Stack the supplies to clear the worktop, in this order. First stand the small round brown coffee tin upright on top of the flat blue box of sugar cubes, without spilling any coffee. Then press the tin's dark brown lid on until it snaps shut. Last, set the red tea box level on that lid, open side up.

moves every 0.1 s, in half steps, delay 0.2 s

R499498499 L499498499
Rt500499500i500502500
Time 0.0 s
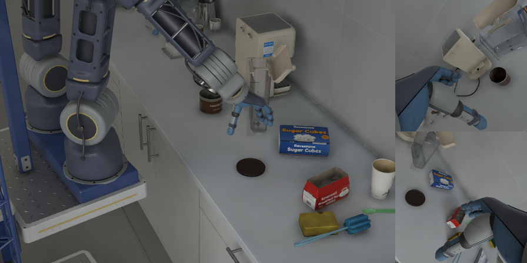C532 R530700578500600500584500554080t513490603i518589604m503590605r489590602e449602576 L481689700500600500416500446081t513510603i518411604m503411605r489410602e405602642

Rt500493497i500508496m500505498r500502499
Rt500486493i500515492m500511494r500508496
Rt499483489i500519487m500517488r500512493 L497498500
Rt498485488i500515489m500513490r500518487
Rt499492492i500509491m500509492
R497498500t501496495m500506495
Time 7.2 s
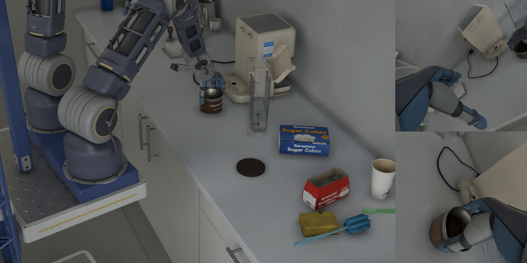C532 R511749702500600500553500585069t513499605i518579606m503581605r489579602e481637635 L455687733500600500416500446081t513510603i518411604m503411605r489410602e409604653

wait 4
Rt499531498r501494500
hold
hold
hold
R499482499t499529499i500483500m500490499
R497466494t499528500r501495500
R496448482t499527500i499484501m501491500
R495438463t499526500i499485501
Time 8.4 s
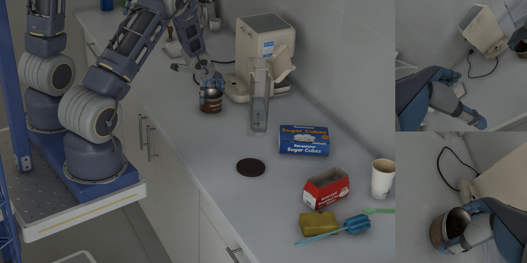C532 R511746702500600500553500585068t512498605i518578606m503581605r489578602e480634634 L455687733500600500416500446081t513510603i518411604m503411605r489410602e409604653

R495438438t499526500i499486501
R493444417
R496454402t500528500i499485500m500491500
R499464400
R505474397
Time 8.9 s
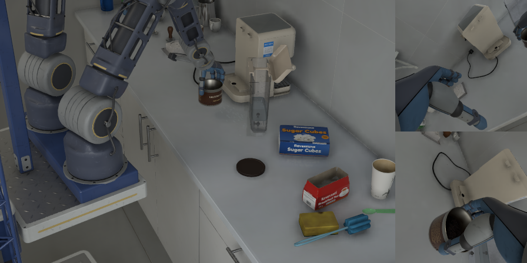C532 R510733688500600500553500585069t512498605i518579606m504581605r490578602e477621617 L455687733500600500416500446081t513510603i518411604m503411605r489410602e409604653

R509480395
R517484395
R525490397500500500500
R534494398t501526500
R543498401
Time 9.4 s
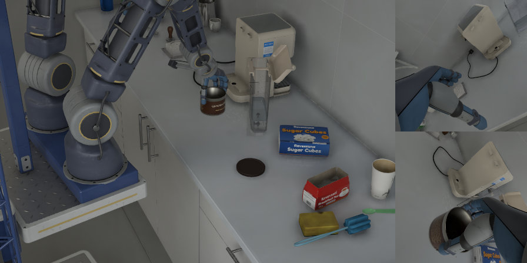C532 R513727660500600500553500585069t512498605i518578606m503581605r490578602e480614592 L455687733500600500416500446081t513510603i518411604m503411605r489410602e409604653

R556498408
R567498417
R578498431
R588498447
R596498467t500525501i499486501m500492500
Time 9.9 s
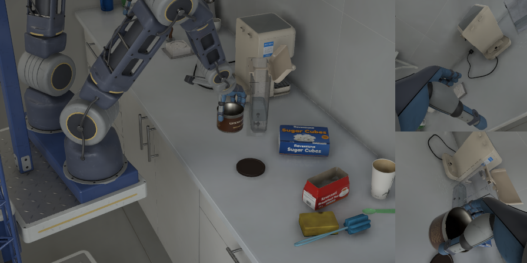C532 R527727637500600500553500585069t512498605i518578606m503581605r490578602e487618569 L455687733500600500416500446081t513510603i518411604m503411605r489410602e409604653

R600498485
R602498506
R600496525t500527500i499485500m501491500e548538531
R596496537t500530499i499483500
R590498546t501531499i499482500m501490500
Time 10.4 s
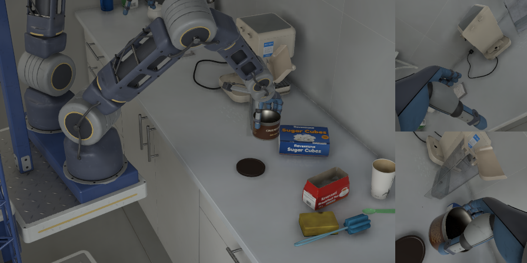C532 R556727633499600500553500585069t512498605i518579606m503581606r489578602e499629566 L456687733500600500416500446081t513510603i518411604m503411605r489410602e409604653

R583504550
R573510551t500529499i499483500
R552518538
R531524523
R513516510500502497500t500528500i498484501m500491500
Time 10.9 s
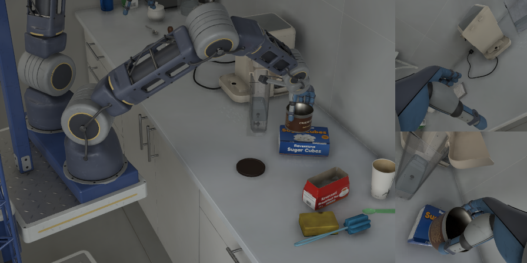C532 R577729645499600500553500585069t513498605i518578606m504581606r490578602e511641579 L456687733500600500416500446081t513510603i518411604m503411605r489410602e409604653

R503504503
Rt500526500i499485500
Rt500527500i499484500
Rt500529499i499483500
Rt500528500
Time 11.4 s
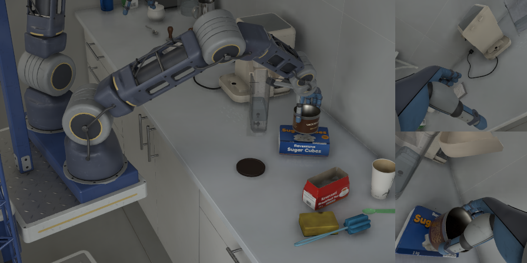C532 R579732647500600500554500584069t513498605i518579606m503581606r489578602e512643581 L455687733500600500416500446081t513510603i518411604m503411605r489410602e409604653

R497496500
Rt500527500i499485501
hold
hold
R503514500500498500500
R508530500t500528500i499483500
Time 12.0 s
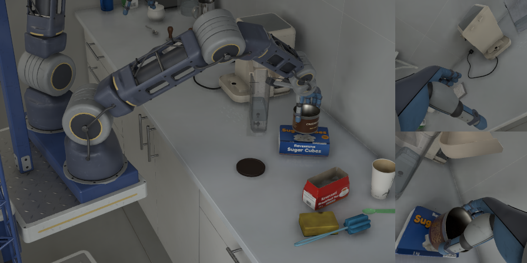C532 R578732647500600500554500584069t513498605i518579606m503581606r489578602e512643581 L456687733500600500416500446081t513510603i518411604m503411605r489410602e409604653

R507530501
R503518500
hold
hold
hold
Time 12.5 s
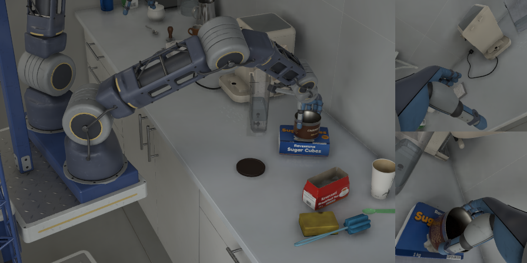C532 R580738647500600500553500585069t512498605i518578606m503581606r489578602e515647581 L456687733500600500416500446081t513510603i518411604m503411605r489410602e409604653

hold
hold
R499500499t500520501i499488501m501493500r501496500
Rt500507501i500496500m500498500r500499500
Rt500499500i500501500m500501500r500501500
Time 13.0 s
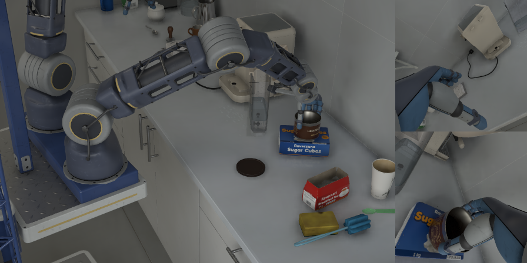C532 R580738647500600500553500585069t513498605i518579606m503581606r489578602e515647581 L456687733500600500416500446081t513510603i518411604m503411605r489410602e409604653

Rt500497500i500503500m500503500r500503500
Rt500496499i500504500m500505500r500505500
Rt500487495i500519493m500517494r500519495
Rt498482491i500520491m500515495
Rt500487494i500513494
